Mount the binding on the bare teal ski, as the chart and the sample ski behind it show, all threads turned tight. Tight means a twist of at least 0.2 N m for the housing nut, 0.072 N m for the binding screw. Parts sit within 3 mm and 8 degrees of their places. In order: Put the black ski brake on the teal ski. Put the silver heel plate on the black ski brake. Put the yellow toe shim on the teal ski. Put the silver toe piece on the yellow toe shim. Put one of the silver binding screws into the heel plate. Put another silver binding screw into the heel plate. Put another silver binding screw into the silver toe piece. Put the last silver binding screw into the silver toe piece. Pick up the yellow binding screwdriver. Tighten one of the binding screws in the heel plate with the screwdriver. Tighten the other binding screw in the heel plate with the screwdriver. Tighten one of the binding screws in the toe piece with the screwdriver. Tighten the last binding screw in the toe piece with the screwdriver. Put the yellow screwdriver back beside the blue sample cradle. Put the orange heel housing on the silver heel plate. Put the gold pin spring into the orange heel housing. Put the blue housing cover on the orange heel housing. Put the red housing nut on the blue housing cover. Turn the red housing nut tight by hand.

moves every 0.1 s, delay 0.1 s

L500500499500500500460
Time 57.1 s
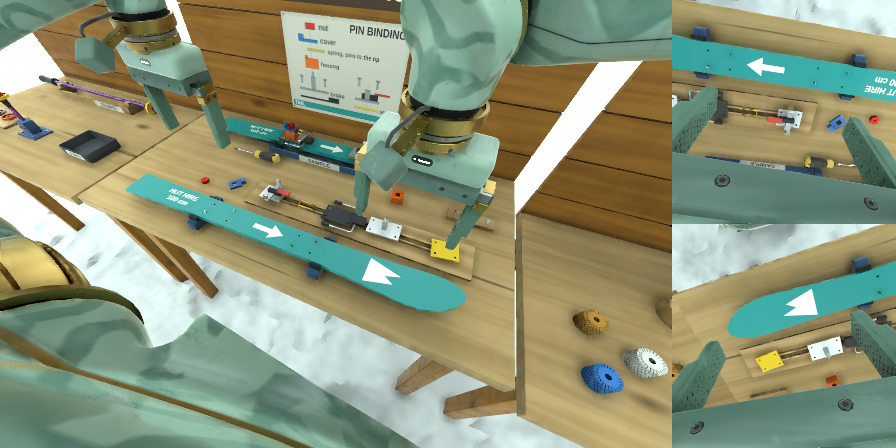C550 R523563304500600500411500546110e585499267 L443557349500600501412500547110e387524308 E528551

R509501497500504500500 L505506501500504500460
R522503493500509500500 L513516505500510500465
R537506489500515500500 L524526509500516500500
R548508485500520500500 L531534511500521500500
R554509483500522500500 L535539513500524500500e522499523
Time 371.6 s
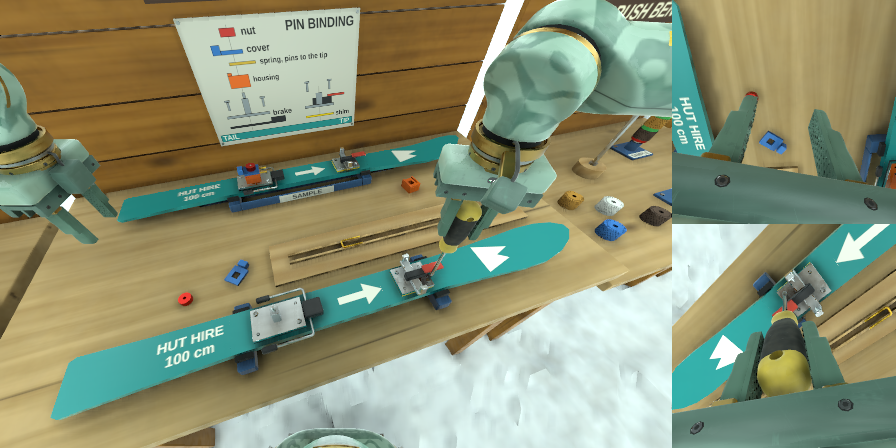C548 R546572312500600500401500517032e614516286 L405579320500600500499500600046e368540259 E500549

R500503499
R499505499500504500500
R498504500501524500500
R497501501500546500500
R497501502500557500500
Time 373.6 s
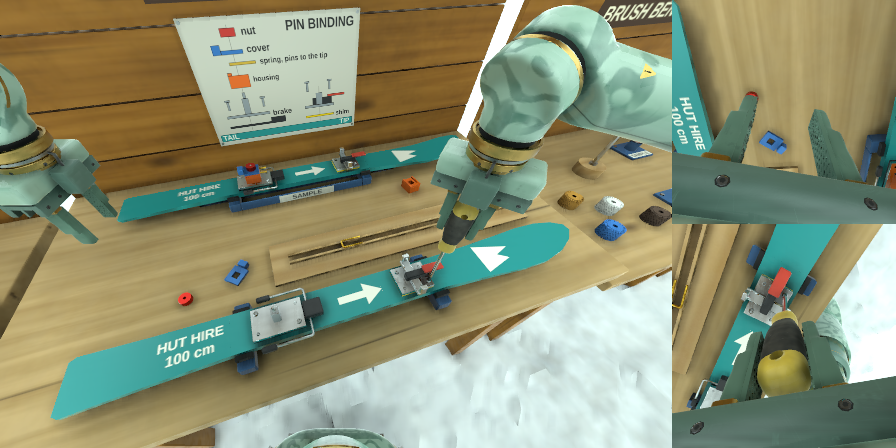C548 R547574315500600500573500432032e614533289 L405579321500600500499500600046e368540259 E500549

R501501497499559500500
R500501496500558500500
R499501495500559500500
R499500496500554501500
R499497498499533501500
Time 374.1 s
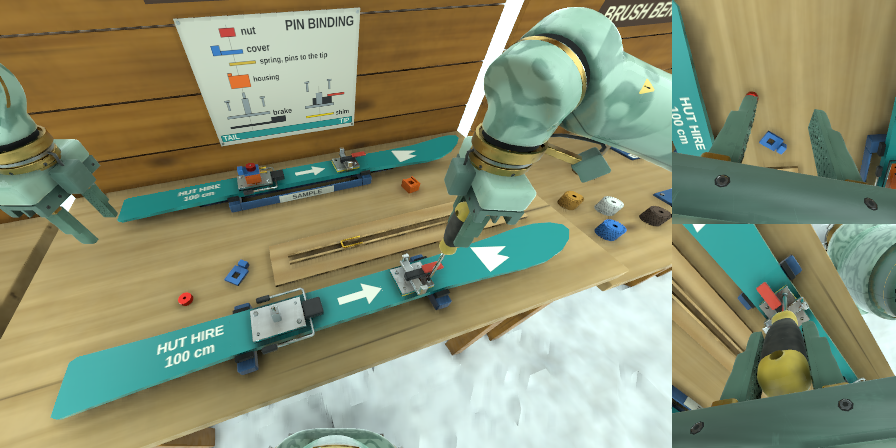C548 R548574313501600500467501406032e613539290 L405579320500600500499500600046e368540259 E500549

R499493499499508501500
R500494500500477501500
R501497502500453501500
R501499503500444501500
R500499503500442501500
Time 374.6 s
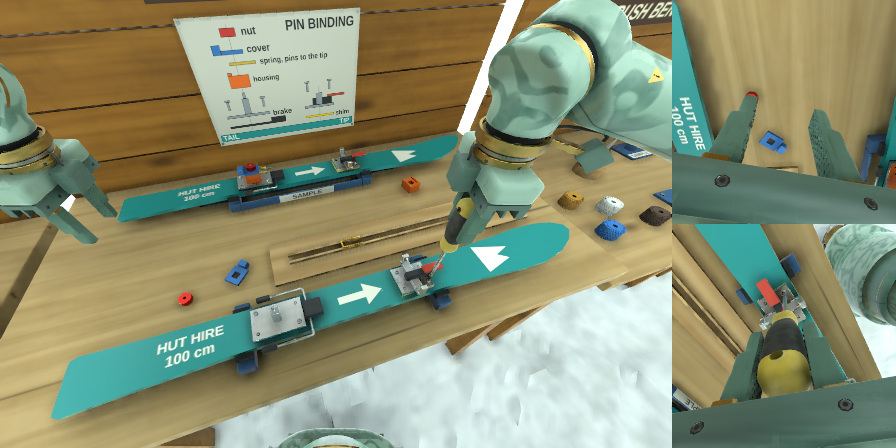C548 R548572314500600499521499402032e614535290 L405579321500600500499500600046e368540259 E500549

R499499503501442500500
R498499502501442500500
R498500501500441500500
R498500501500441501500
R497499501500442501500
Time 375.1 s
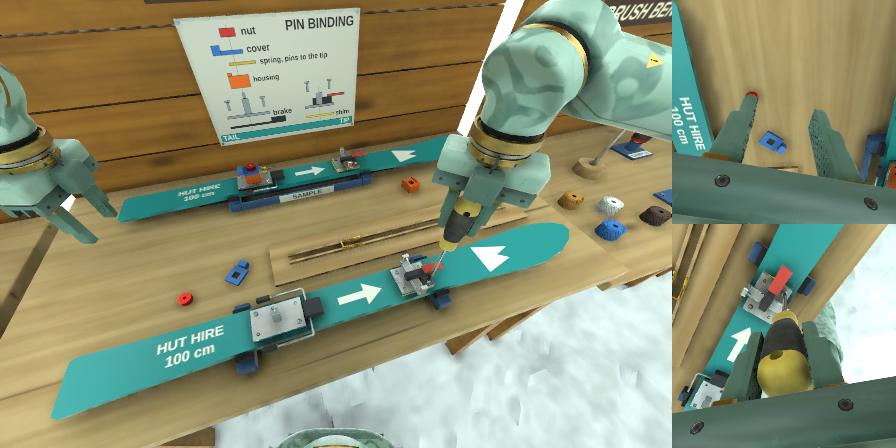C548 R547572315500600500597500477032e613528289 L405579320500600500499500600046e368540259 E500549

R497499500500442500500
R497499499500441500500
R497499498500442501500
R498499497500442501500
R499499497500442501500
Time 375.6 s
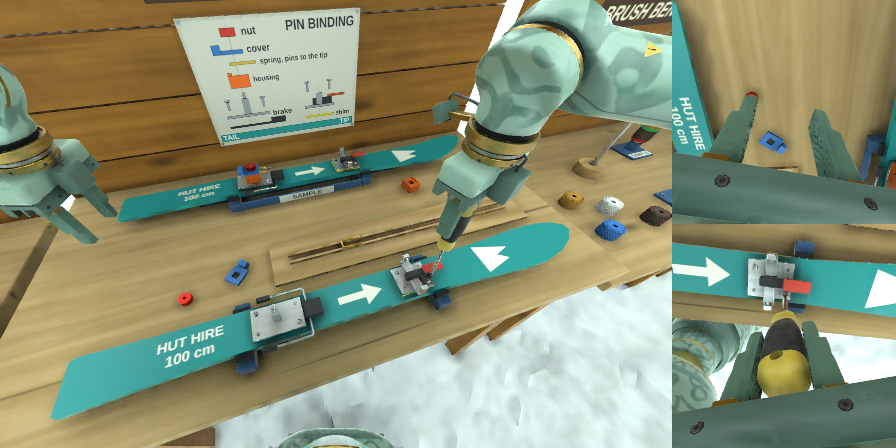C548 R545572314500600500554500584032e613523289 L405579321500600500499500600046e368540259 E500549

R499499497500442500500
R499499496500442500500
R500499496500441500500
R501499496500441500500
R501499497499441501500
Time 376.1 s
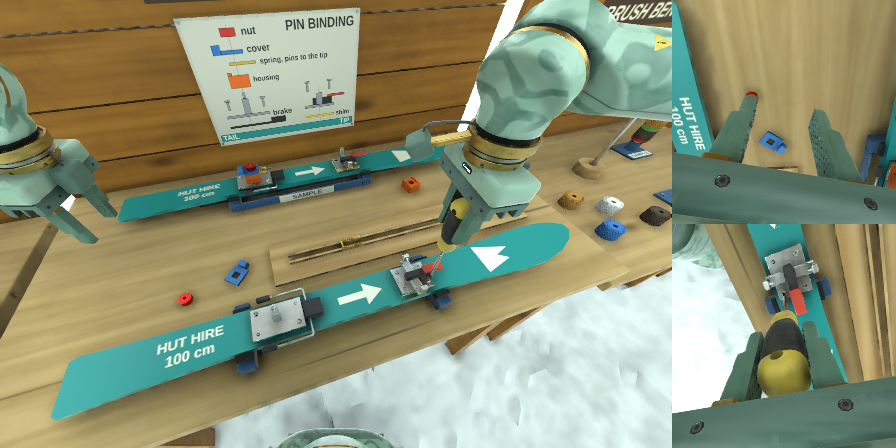C548 R545572313500600501458499591032e613519288 L405579321500600500499500600046e368540259 E500549

R502499497499442501500
R503500497500442500500
R503501498500445500500
R502500499500466500500
R501499499500488500500
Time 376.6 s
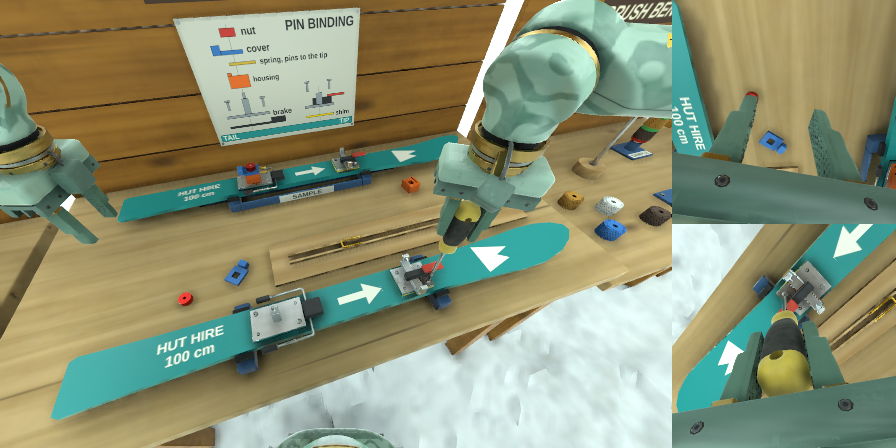C548 R546572312500600500401500517032e614516286 L405579321500600500499500600046e368540259 E500549

hold
hold
R500503499
R499506499500504500500
R498504500501525500500
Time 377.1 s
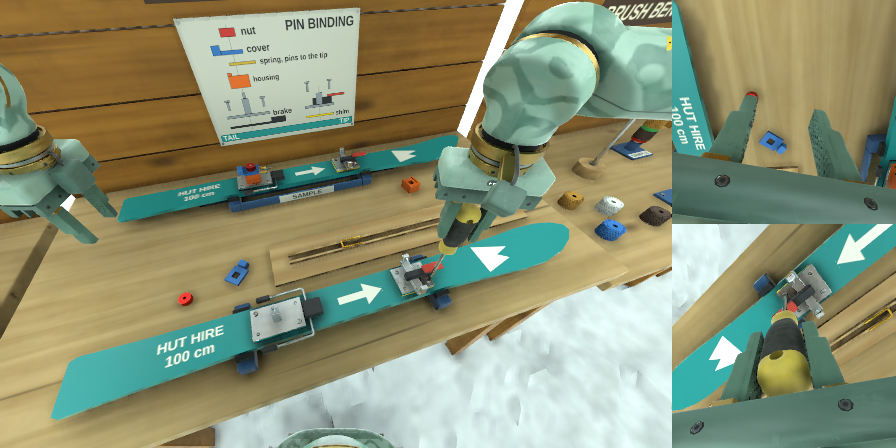C548 R546574312500600500402500519032e614517286 L405579321500600500499500600046e368540259 E500549

R497501501500547500500
R497501502500557500500
R498501503500559500500
R499501503500559500500
R499501503501558500500
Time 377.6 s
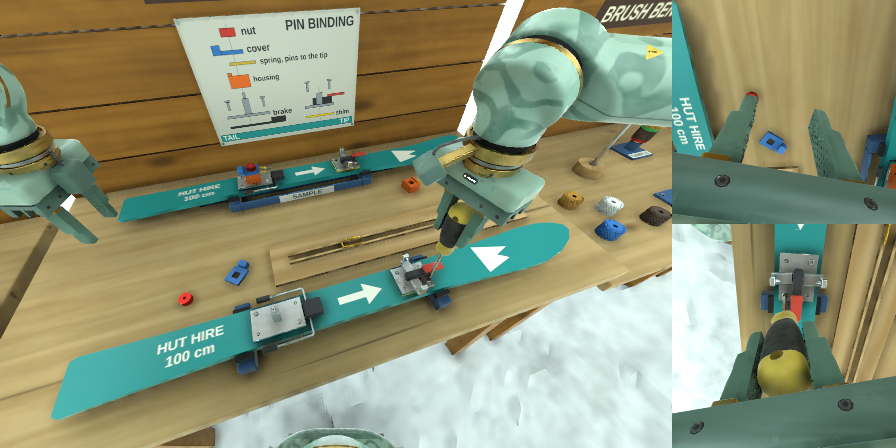C548 R545574313500600500465500594032e613520288 L405579321500600500499500600046e368540259 E500549

R500501503501558500500
R501501503500559500500
R502501503500559500500
R502501502500559500500
R503501502500559500500
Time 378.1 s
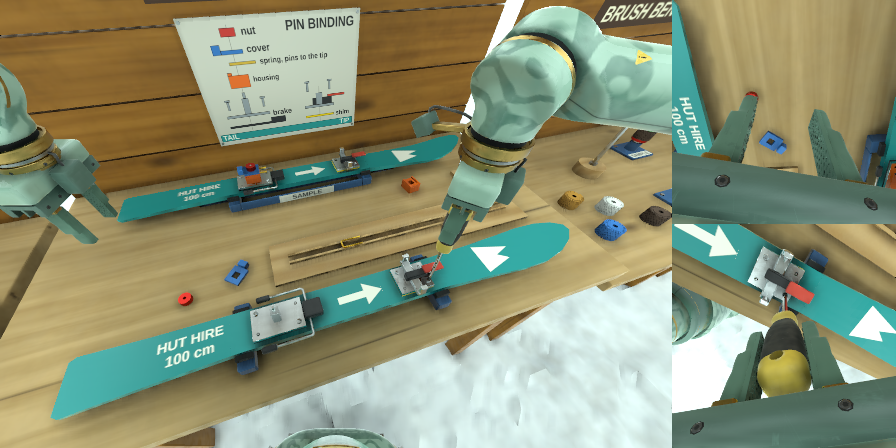C548 R545574315500600500569500573032e613525289 L405579321500600500499500600046e368540259 E500549

R503501501500559500500
R504501500500559500500
R504501499500558500500
R503501498500558500500
R503501498500559500500
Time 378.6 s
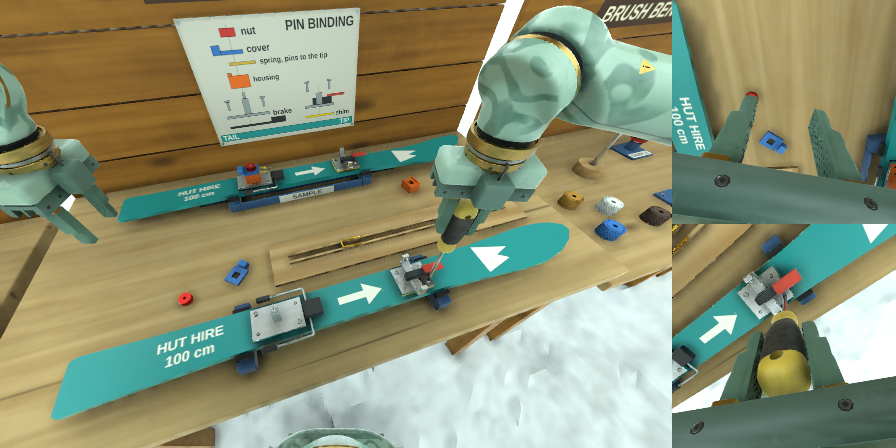C548 R547574315500600500592500460032e614530289 L405579321500600500499500600046e368540259 E500549

R502501497499559500500
R502501497499559500500
R501501496500558500500
R500501495500559500500
R499501496500559501500
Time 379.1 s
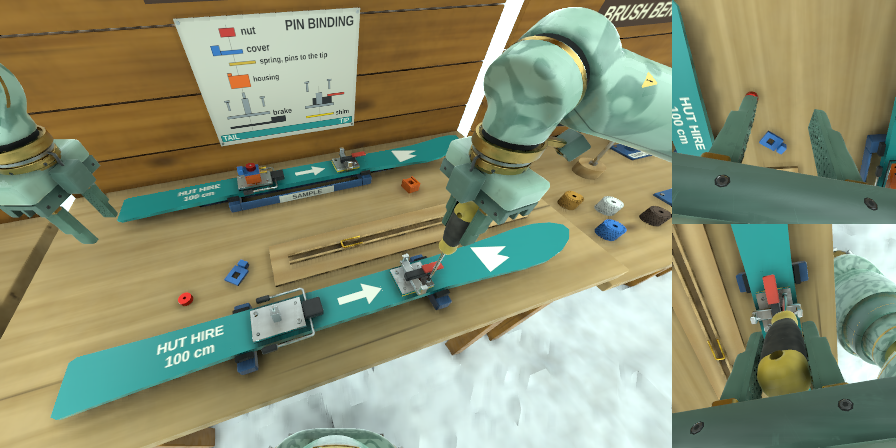C548 R548574313501600501503501400032e614536290 L405579321500600500499500600046e368540259 E500549

R499500496499554501500e497518502
R499497498499533501500
R499493499500507501500
R500494500500477501500
R501497502500453501500
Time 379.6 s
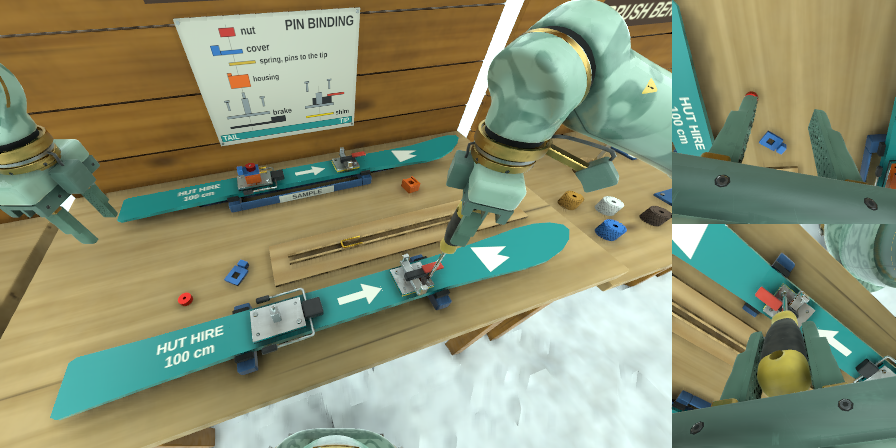C548 R547572313500600500479500402032e613539290 L405579321500600500499500600046e368540259 E500549

R501499503500444501500
R500500503500442501500
R499499502500442500500
R498499502500442500500
R498499502500441501500
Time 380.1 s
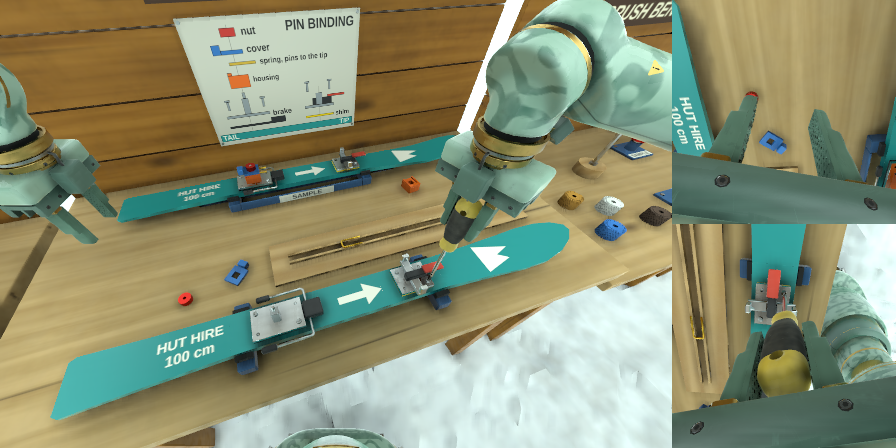C548 R547572315500600499584499446032e614532290 L405579321500600500499500600046e368540259 E500549

R498499501500442501500
R497499500501442501500
R497499500501442500500
R497499499500442500500
R497499499500442501500
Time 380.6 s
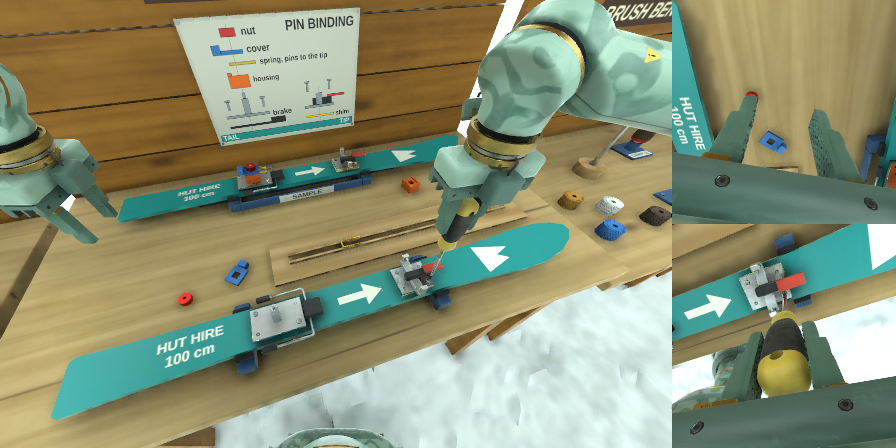C548 R545572315500600500586500551032e613525289 L405579321500600500499500600046e368540259 E500549

R498499498500442501500
R498499497500441500500
R498499496500441500500
R499499496500441500500
R500499496500442501500
